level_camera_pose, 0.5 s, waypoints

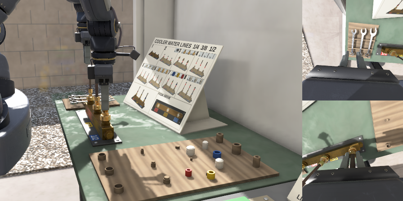R -130 248 888, 0 100 0, 12 0 -99, 20. L -264 181 1326, 0 100 0, 35 0 -94, 24. Base. Camera 1131, 0 26 97, 100 -1 0
R468562472500600500512500401020 L434545581500600500535500406024 B500500500

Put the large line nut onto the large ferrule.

R467562472500600500418500442014
